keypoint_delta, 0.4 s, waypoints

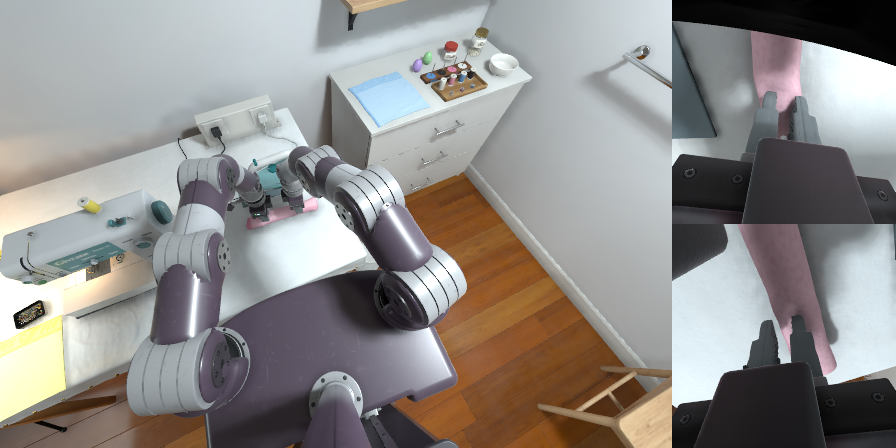R -139 872 509, 1 100 2, -18 -2 98, 16. L -263 873 475, 0 100 3, 17 3 -98, 16. Base. Camera 924, 0 89 45, 100 0 0

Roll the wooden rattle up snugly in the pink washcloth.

R491503558498501505496498513 L490506555497501512495495521 B500500500
